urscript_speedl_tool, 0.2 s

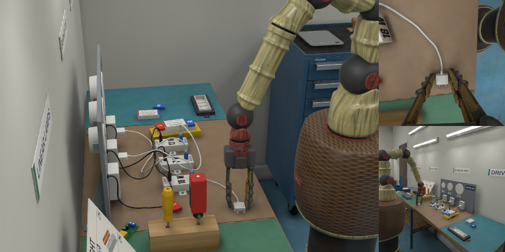R 151 958 1345, 1 99 -14, 100 -1 5, 42. Base. Camera 982, 0 46 89, 100 0 0

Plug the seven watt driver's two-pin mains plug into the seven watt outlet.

speedl(in_tool([-0.001, -0.002, 0.000, 0.01, 0.02, 0.00]), a=5)
rq_move(251)
set_base([0.000, 0.000, 0.00])
